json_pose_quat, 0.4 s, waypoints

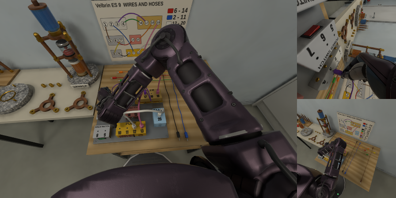R 441 143 78, 73 -31 -61, 39 92 0, 0, tips 12 35 105, 13 46 106, 6 37 58, -8 34 52, -17 33 47. Base. Head -5 57. Camera 119 -7 517, 54 -4 -84, -8 -100 0
{"arm": {"position": [0.441, 0.143, 0.078], "rotation": [0.436, 0.178, 0.878, -0.086], "gripper": 0.000, "thumb": [0.012, 0.035, 0.105], "index": [0.013, 0.046, 0.106], "middle": [0.006, 0.037, 0.058], "ring": [-0.008, 0.034, 0.052], "little": [-0.017, 0.033, 0.047]}, "base": [0.000, 0.000, 0.000], "head": [-0.084, 0.999]}

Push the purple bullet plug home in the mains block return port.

{"arm": {"position": [0.440, 0.142, 0.065], "rotation": [0.432, 0.176, 0.880, -0.088], "thumb": [0.015, 0.061, 0.095], "index": [0.018, 0.020, 0.093], "middle": [0.006, 0.037, 0.054], "ring": [-0.008, 0.034, 0.049], "little": [-0.017, 0.033, 0.045]}, "head": [-0.086, 0.999]}
